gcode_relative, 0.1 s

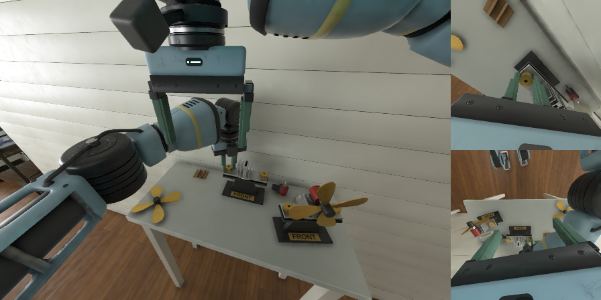R 429 55 1162, 0 0 -100, 0 100 0, 106. L 644 28 921, 0 -1 -100, 35 -94 1, 26. Base. Head 4 34. Camera 219 7 1280, 83 6 -56, 8 -100 0

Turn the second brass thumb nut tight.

T1 G91 G1 X0.0 Y0.0 Z0.0 A0.0 B0.0 C0.0 S66.1
T2 G91 G1 X0.0 Y-0.1 Z0.0 A0.3 B0.1 C11.3 S40.7
